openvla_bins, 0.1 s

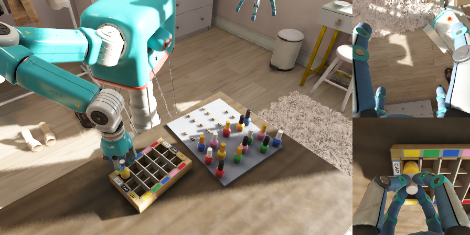R -157 133 725, 2 73 69, 100 -2 -1, 10, tips 0 -11 122, 12 0 123, 0 13 122, -11 0 123. L 327 -440 1032, 1 73 68, -33 65 -69, 126, tips 0 73 123, 73 0 123, 0 -73 123, -73 0 123. Base. Camera 692, -1 -73 -68

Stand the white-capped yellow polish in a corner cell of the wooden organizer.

128 133 132 128 128 128 0 128 128 128 128 128 128 128 128 128 128 128 128 128 128 128 128 128 128 255 128 128 128 128 128 128 128 128 128 128 128 128 128 128 128
